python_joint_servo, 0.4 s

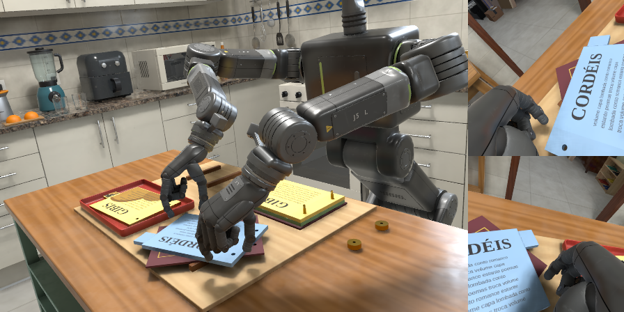R joints 106 14 -114 79 -118 62 -70, 637 -28 51, 12 23 -97, 90 -44 1, 34, tips 15 13 124, 15 80 125, 6 44 74, -10 40 66, -21 39 59. L joints 101 28 -113 53 119 -41 -8, 695 178 51, -5 -13 -99, -90 44 -1, 33, tips 15 -13 124, 15 -80 126, 7 -44 74, -10 -40 66, -21 -39 59. Torso joints 240. Base. Camera 1058 671 395, -61 -74 -29, -75 65 -12
right.servo_j([1.844, 0.240, -1.989, 1.387, -2.063, 1.081, -1.220])
right.gripper.move(0.034)
right.move_thumb(0.015, 0.013, 0.124)
right.move_index(0.015, 0.080, 0.125)
right.move_middle(0.006, 0.044, 0.074)
right.move_ring(-0.010, 0.040, 0.066)
right.move_little(-0.021, 0.039, 0.059)
left.servo_j([1.768, 0.481, -1.964, 0.928, 2.081, -0.714, -0.133])
left.gripper.move(0.033)
left.move_thumb(0.015, -0.013, 0.124)
left.move_index(0.015, -0.080, 0.126)
left.move_middle(0.007, -0.044, 0.074)
left.move_ring(-0.010, -0.040, 0.066)
left.move_little(-0.021, -0.039, 0.059)
torso.move(0.240)
base.move(0.000, 0.000, 0.000)

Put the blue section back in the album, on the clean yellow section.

right.servo_j([1.818, 0.236, -2.001, 1.380, -2.091, 1.063, -1.203])
right.move_ring(-0.010, 0.041, 0.066)
right.move_little(-0.021, 0.039, 0.060)
left.servo_j([1.738, 0.480, -1.958, 0.927, 2.062, -0.691, -0.129])
left.move_index(0.015, -0.080, 0.125)
left.move_middle(0.007, -0.044, 0.073)
left.move_little(-0.022, -0.039, 0.059)
